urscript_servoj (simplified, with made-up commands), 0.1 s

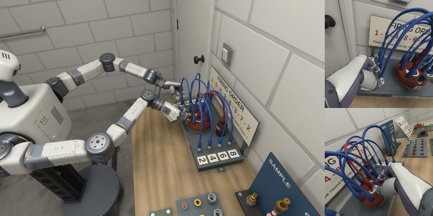R joints 82 -4 -82 56 15 -84 152, 774 44 963, 79 28 -54, 34 -94 2, 2, tips 19 34 124, 17 58 126, 6 45 63, -10 43 55, -22 42 51. L joints 92 45 -100 79 62 -28 95, 757 202 932, 34 -64 -68, -90 -43 -5, 2, tips 18 -34 124, 17 -57 125, 7 -46 63, -10 -43 55, -22 -42 51. Torso joints 582. Base. Camera 682 -582 1580, -4 74 -67, 99 -3 -10
right: servoj([1.4350, -0.0743, -1.4372, 0.9848, 0.2531, -1.4683, 2.6524])
right: rq_move(249)
right: set_thumb([0.019, 0.034, 0.124])
right: set_index([0.017, 0.058, 0.126])
right: set_middle([0.006, 0.045, 0.063])
right: set_ring([-0.010, 0.043, 0.055])
right: set_little([-0.022, 0.042, 0.051])
left: servoj([1.6107, 0.7883, -1.7523, 1.3816, 1.0903, -0.4803, 1.6559])
left: rq_move(250)
left: set_thumb([0.018, -0.034, 0.124])
left: set_index([0.017, -0.057, 0.125])
left: set_middle([0.007, -0.046, 0.063])
left: set_ring([-0.010, -0.043, 0.055])
left: set_little([-0.022, -0.042, 0.051])
set_torso([0.582])
set_base([0.000, 0.000, 0.0000])

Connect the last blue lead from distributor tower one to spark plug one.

right: servoj([1.4267, -0.1768, -1.4422, 0.8009, 0.2630, -1.4665, 2.6580])
right: rq_move(255)
right: set_thumb([0.020, 0.068, 0.107])
right: set_index([0.024, 0.022, 0.106])
right: set_little([-0.022, 0.041, 0.051])
left: servoj([1.5875, 0.7566, -1.7551, 1.3741, 0.9796, -0.5555, 1.8009])
left: rq_move(255)
left: set_thumb([0.019, -0.065, 0.109])
left: set_index([0.023, -0.024, 0.107])
left: set_ring([-0.011, -0.043, 0.056])
set_torso([0.576])
set_base([0.000, 0.000, 0.0002])
